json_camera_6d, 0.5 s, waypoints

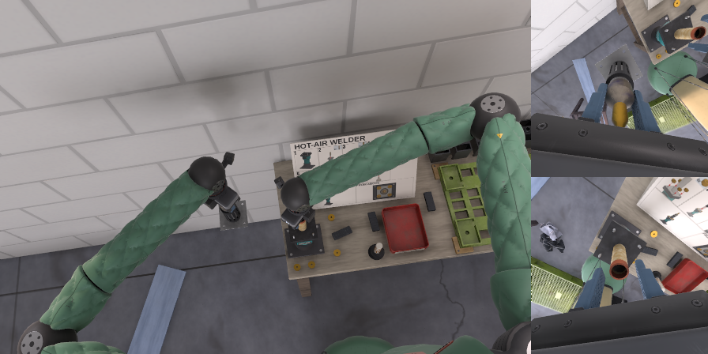R 107 122 1380, 12 37 92, 61 -76 23, 46. L -112 72 1270, 12 36 92, 78 54 -32, 37. Camera 1621, -11 -37 -92
{"right": {"position": [0.107, 0.122, 1.380], "rotation": [-0.780, -0.540, 0.316, 0.615, -0.755, 0.228], "gripper": 0.046}, "left": {"position": [-0.112, 0.072, 1.270], "rotation": [0.614, -0.759, 0.218, 0.780, 0.540, -0.317], "gripper": 0.037}}

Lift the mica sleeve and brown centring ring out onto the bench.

{"right": {"position": [0.112, 0.139, 1.420], "rotation": [-0.780, -0.540, 0.315, 0.615, -0.755, 0.228], "gripper": 0.046}, "left": {"position": [-0.112, 0.071, 1.270], "rotation": [0.614, -0.759, 0.217, 0.779, 0.540, -0.318], "gripper": 0.029}}
